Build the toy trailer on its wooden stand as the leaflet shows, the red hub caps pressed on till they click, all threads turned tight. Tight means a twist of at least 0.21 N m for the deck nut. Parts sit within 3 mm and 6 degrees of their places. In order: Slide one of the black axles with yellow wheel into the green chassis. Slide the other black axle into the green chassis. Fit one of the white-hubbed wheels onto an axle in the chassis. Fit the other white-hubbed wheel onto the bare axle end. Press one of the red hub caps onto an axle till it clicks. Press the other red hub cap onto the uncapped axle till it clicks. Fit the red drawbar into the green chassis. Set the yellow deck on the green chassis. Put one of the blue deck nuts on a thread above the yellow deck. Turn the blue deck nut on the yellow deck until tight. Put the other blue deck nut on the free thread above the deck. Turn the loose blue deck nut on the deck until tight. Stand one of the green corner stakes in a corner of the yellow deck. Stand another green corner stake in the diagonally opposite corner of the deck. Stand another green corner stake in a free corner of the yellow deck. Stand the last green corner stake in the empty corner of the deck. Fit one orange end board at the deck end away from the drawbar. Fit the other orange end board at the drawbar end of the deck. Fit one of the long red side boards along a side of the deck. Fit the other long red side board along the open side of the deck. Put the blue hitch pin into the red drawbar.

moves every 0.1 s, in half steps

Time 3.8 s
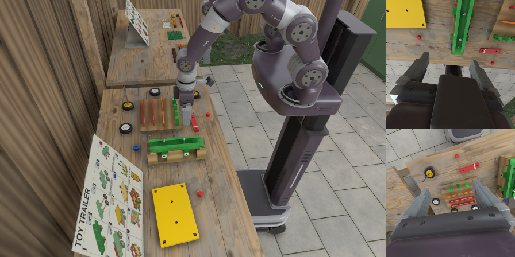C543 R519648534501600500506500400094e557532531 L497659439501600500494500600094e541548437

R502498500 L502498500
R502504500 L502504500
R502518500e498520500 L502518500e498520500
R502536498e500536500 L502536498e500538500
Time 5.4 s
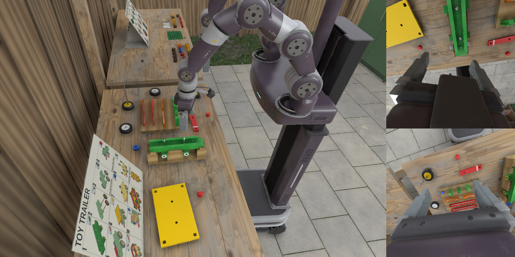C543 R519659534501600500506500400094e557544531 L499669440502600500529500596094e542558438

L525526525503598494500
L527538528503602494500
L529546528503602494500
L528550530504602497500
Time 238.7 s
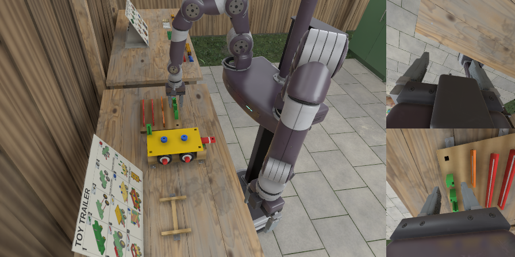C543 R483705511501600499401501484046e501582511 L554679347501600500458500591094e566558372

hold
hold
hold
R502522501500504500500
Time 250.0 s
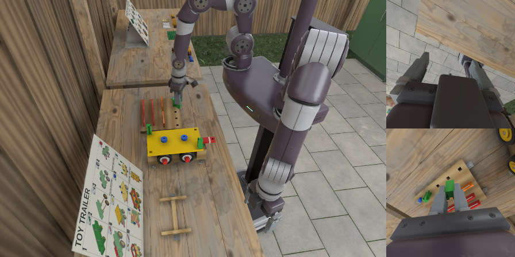C543 R488694505500600501477501403019e508572508 L555679347501600500458500591094e566558372

R529462427499398497500
R532464426499398497500
R534466427498398499500
R537468427498398499500
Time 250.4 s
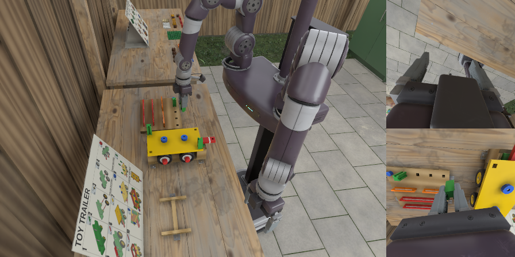C543 R494687490500600501547501412019e515565498 L554680347501600500458500591094e566558372

R540472428498400499500
R540476428498398499500e525478461 Le500502500
R542482429499398497500
R541488431499400497500
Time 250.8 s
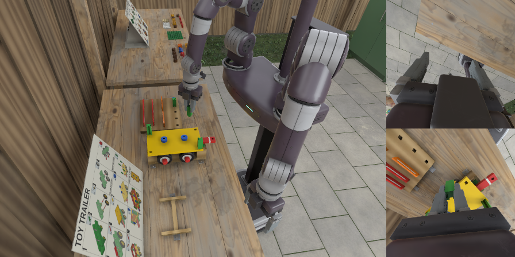C543 R502683475500600502594501465019e522561490 L554679347501600500458500591094e566558372

R539498439498406499500
R535508451498416499500
R524518467498444499500
R514524482498472499500
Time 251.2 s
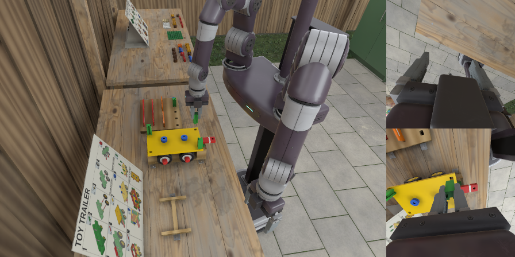C543 R508685466500600501599500514019e525562483 L555680347501600500458500591094e566558372

R507518495
R502506501498498499500
hold
hold
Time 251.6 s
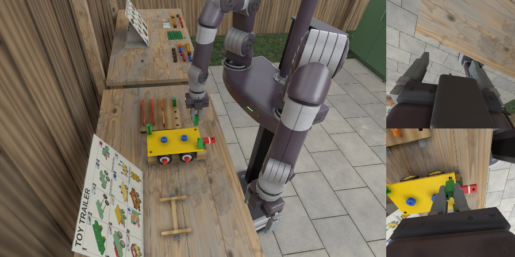C543 R508687466500600500599499516019e524563482 L554680347501600500458500591094e566558372

R501514503
R503528504503500499500
R501528503
R501518503
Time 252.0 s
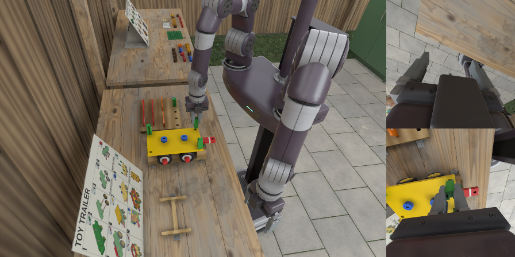C543 R508691466501600502599499516019e522567479 L554680347501600501458500591094e566558372

R501514503
R501512503
R501508503
hold
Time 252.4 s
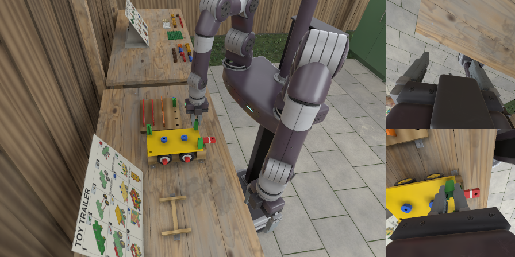C543 R508694466501600502599499516019e520569478 L554680347501600500458500591094e566558372

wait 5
R502498505
hold
hold
hold
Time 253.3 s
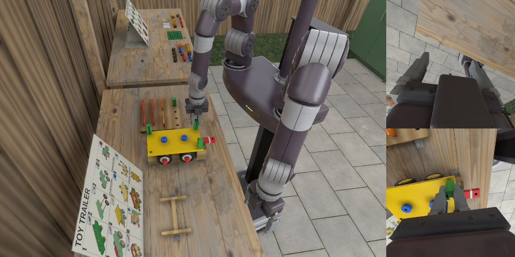C543 R508694466501600501599499516019e520569478 L554680347501600501458500591094e566558372

R503506504
R503512504
hold
R501502503500500500521
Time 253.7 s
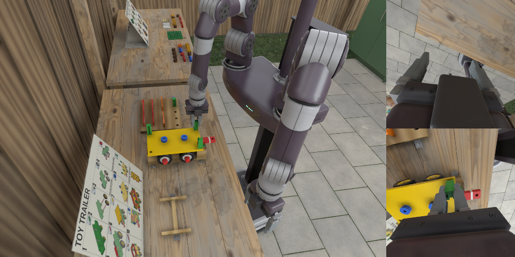C543 R508695466501600501599499516019e520570477 L554680347501600501458500591094e566558372

hold
R501500503
hold
hold
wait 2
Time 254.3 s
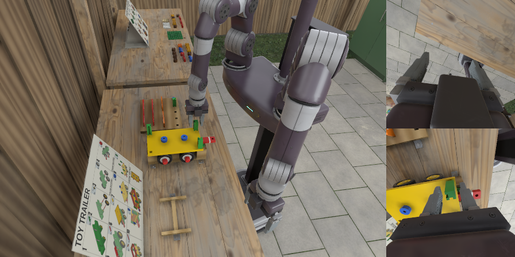C543 R508696466501600502599499516040e520571477 L554680347501600501458500591094e566558372

R502470501
R501442503500500500506
R497428510
R490430524
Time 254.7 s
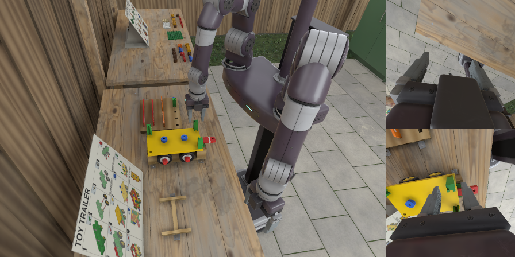C543 R508686467500600501599500516046e524563482 L555680347501600501458500591094e566558372

R466450559
R448476595
R440500618
R441516625
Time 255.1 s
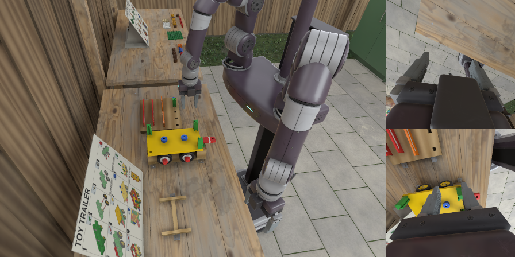C543 R499680483501600500599499516046e521558494 L555680347500600501458500591094e566558372

R445526625
R451532628502500501500
R453536627
R458540627
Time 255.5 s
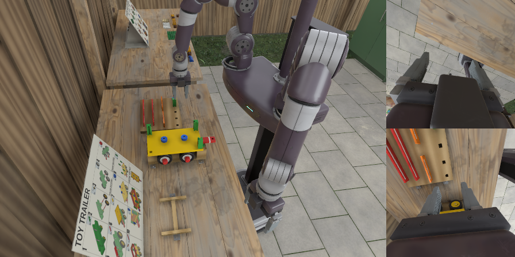C543 R489686504502600499599498516046e509564509 L554680347500600501458500591094e566558372

R463548625
R467554623
R474562609
R481564592502502501500
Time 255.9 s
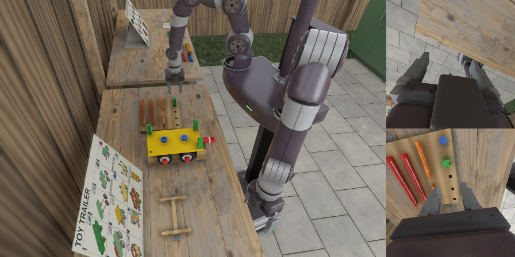C543 R481698531502600499599499516046e501575525 L554679347501600501458500591094e566558372

R489554560
R496538529
R502520510
hold
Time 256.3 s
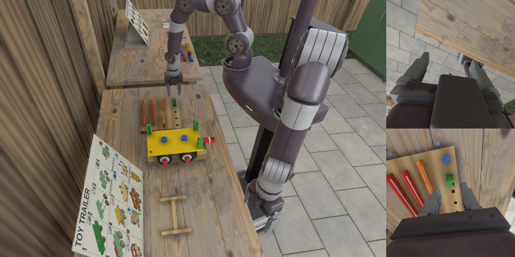C543 R479707539502600499599498516046e497583532 L554679347501600500458500591094e566558372

hold
hold
hold
hold
hold
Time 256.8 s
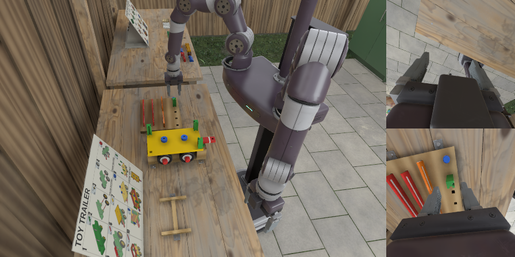C543 R479707539501600500599499516046e498583531 L554679347501600500458500591094e566558372

R501498498
hold
hold
hold
R502520501499500502500
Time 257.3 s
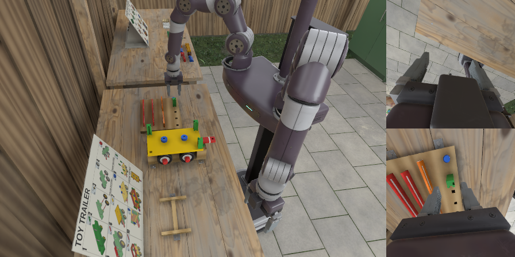C543 R479707539501600500599499516046e497583531 L554679347501600500458500591094e566558372

R502542501501502503500
R504550502
R502544501
R502534501
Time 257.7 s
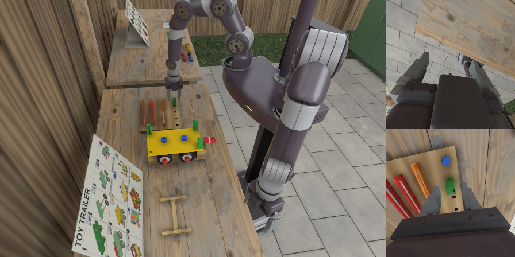C543 R479715539500600500599500515046e495591532 L554679347501600500458500591094e566558372

R503524499
R503512499
hold
hold
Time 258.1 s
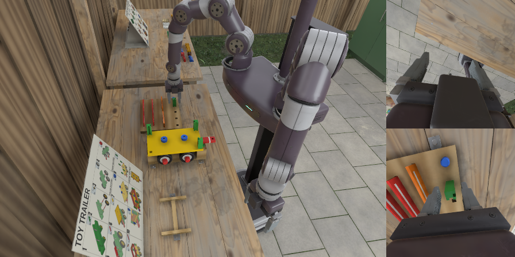C543 R479720539500600500599500515046e494594533 L554679347501600500458500591094e566558372

R502498501499500502460
R502498501499500502460
R502498501500500500468
hold
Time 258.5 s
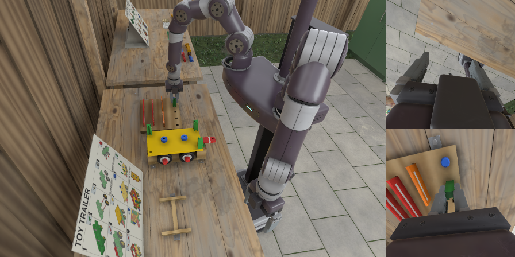C543 R479719539500600500599500515019e494594533 L554679347501600500458500591094e566558372

hold
hold
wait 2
R502478501
R501454498500498500500
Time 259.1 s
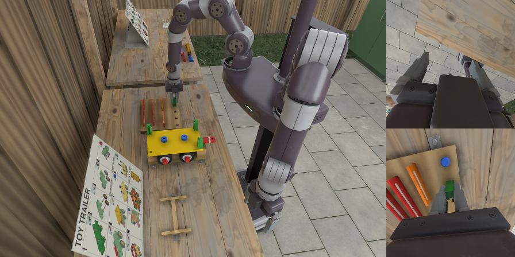C543 R479718539500600500599500515019e494593533 L554679347501600500458500591094e566558372

R499432484500492500500
R497424462500484500500
R491422432498470499500
R484426410498458499500
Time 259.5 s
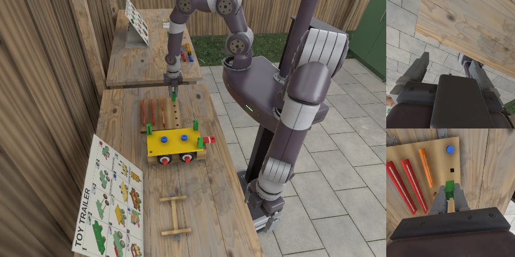C543 R478703531499600501597500526019e498579525 L554679347501600500458500591094e566558372

R483434396498452499500
R484442390498450499500
R482448384498450499500
R483454382498450499500
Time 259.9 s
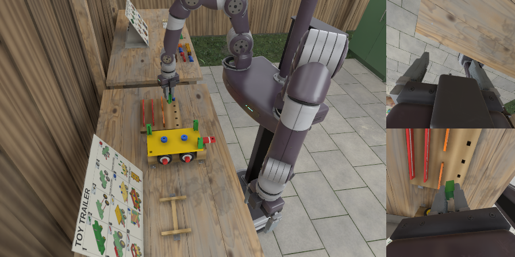C543 R474692512499600501584500554019e501569509 L554680347501600500458500591094e566558372

R481460381498450499500
R480462379498450499500
R480466379498450499500
R481470377496450498500
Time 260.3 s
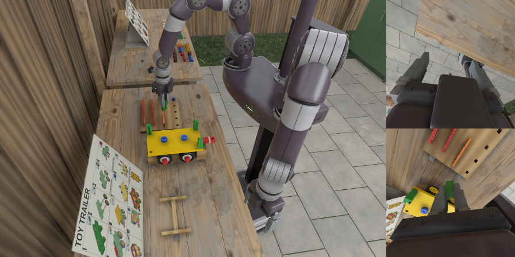C543 R470683485500600502557499582019e504566495 L554680347501600500458500591094e566558372

R481474377496448498500
R480478376498448499500
R480484376498448499500
R480490376497448501500
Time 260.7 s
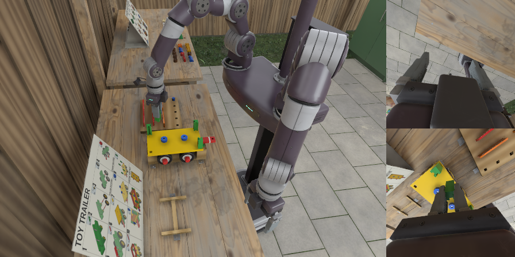C543 R465679460500600502523498597019e504568481 L554680347501600500458500591094e566558372

R481498377497448501500
R482510380497450501500
R486526398498460499500
R488540424498472499500
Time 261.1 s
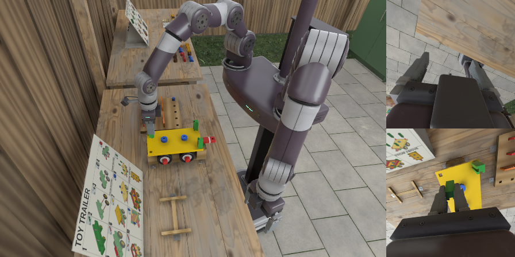C543 R461681436500600502490498599019e502578468 L554680346501600500458500591094e566558372

R493538458497486501500
R498526483
R501512498
hold
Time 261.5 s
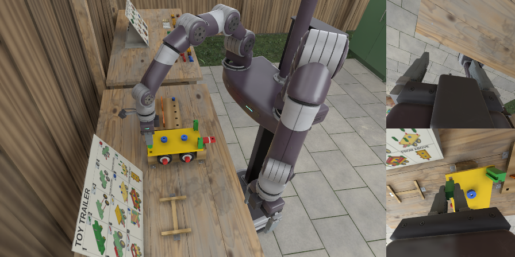C543 R460687430500600501484499599019e500584464 L554680347501600500458500591094e566558373

hold
hold
R499516502499500502500
R501530503501498503500
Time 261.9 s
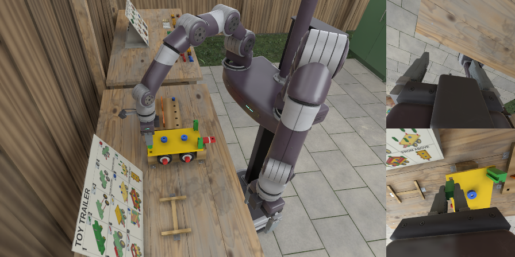C543 R460688430500600501484499599019e500585464 L555680347501600501458500591094e566558372

R501530503501498503500
R501518503
R501512503
R501512503
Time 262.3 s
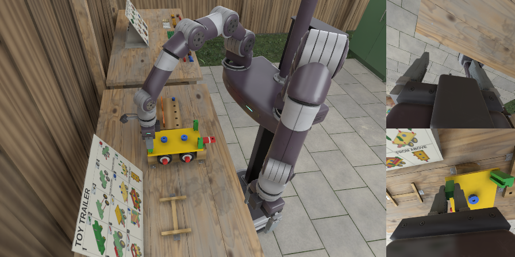C543 R460693430499600501483499599019e499589463 L554680347501600501458500591094e566558372

hold
hold
R502498501
hold
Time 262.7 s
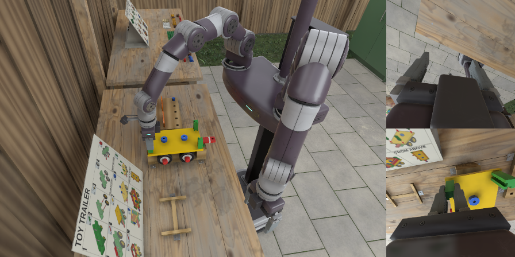C543 R460694430499600501483499599019e499590463 L554680347501600500458500591094e566558372

hold
R501506503
R501512503
hold
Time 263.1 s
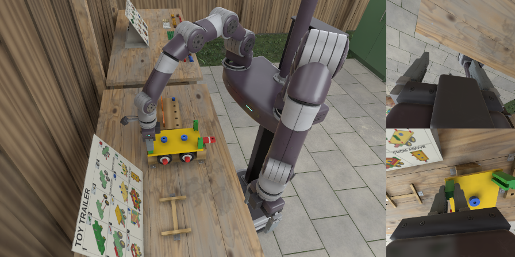C543 R460695430498600501483499599019e499591463 L555680347501600500458500591094e566558372

R501502503500500500521
hold
hold
hold
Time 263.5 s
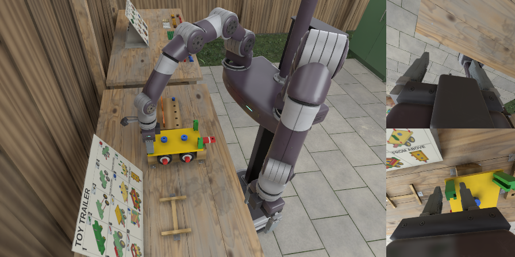C543 R460696430499600501483499599040e499591463 L554680347501600501458500591094e566558372

hold
hold
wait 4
R501474503
R501448503500500500496
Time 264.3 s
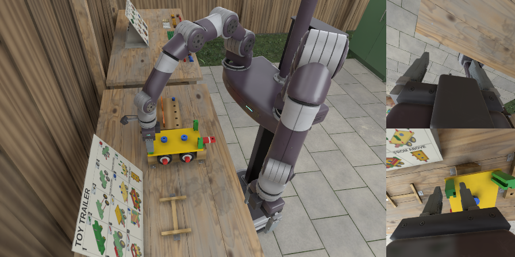C543 R460693430499600501483499599040e499590463 L554680347501600501458500591094e566558372

R500430504
R502430513500506500500
R506440544498526499500
R507454581498550499500
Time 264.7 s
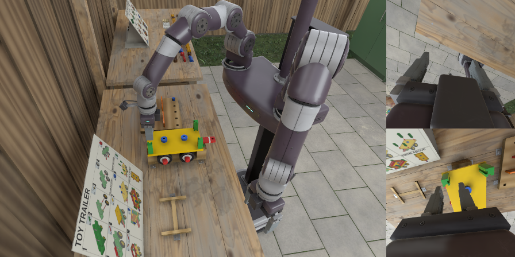C543 R461680435498600500495499600036e502579467 L555680346501600501458500591094e566558372

R508482608498564499500
R509508620501570498500
R510526623501570498500
R510534623501570498500
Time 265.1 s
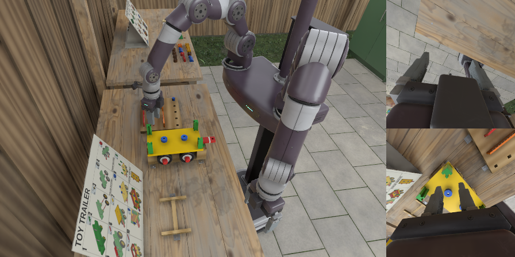C543 R462682459499600500543500590036e502571479 L554680347500600501458500591094e566558372

R511542621501568498500
R510546618500566500500
R511552617500566500500
R510556614501564498500
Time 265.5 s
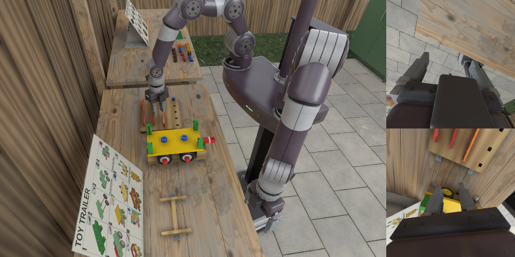C543 R465692483500600500579500561036e498573491 L555680347500600501458500591094e566558372

R509560611501564498500
R509564607502562501500
R509568591502554501500
R508568570503544499500
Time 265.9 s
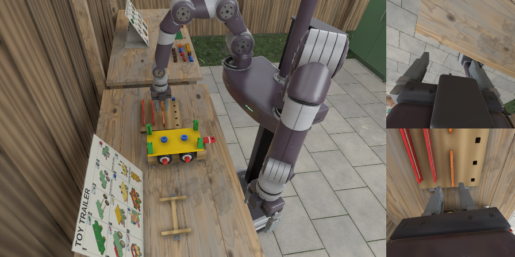C543 R466705502501600499597499525036e492581503 L554679347500600500458500591094e566558372

R506554544502528501500
R504536522502512501500
R503518508
hold
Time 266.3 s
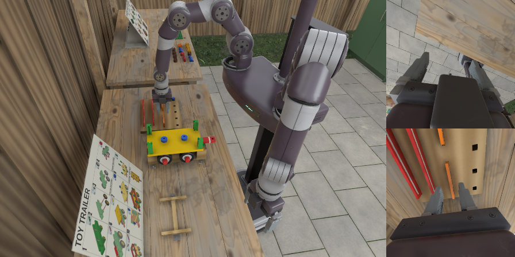C543 R467712506501600500599499516036e489588507 L554679347501600500458500591094e566558372

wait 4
R500498500
hold
hold
hold
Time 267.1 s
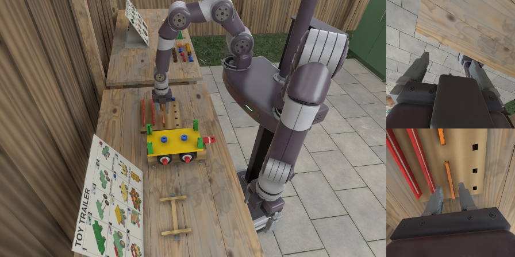C543 R466712506501600500599499516036e489589507 L554679347501600500458500591094e566558372

R502520501
R501542503
R504550502
R502542501
